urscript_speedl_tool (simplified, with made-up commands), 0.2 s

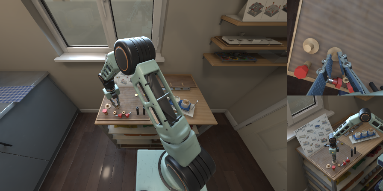R -220 635 455, 0 100 1, 81 -1 58, 19. Base. Camera 1561, 0 76 65, 100 0 0

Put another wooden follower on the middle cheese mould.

speedl(in_tool([-0.029, 0.054, -0.077, 0.00, 0.00, 0.00]), a=5)
rq_move(235)
set_base([0.000, 0.000, 0.00])
